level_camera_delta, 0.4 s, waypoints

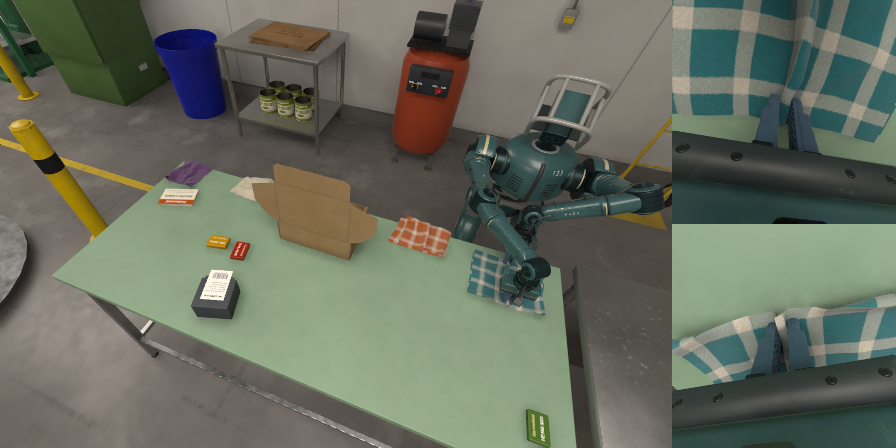R 625 1023 589, 3 100 7, -94 0 35, 10. L 685 1021 755, -10 97 -24, -93 0 37, 11. Base. Camera 1857, 2 74 68, 100 -2 0

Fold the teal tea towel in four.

R499504500501501501495 L501504500501500499495
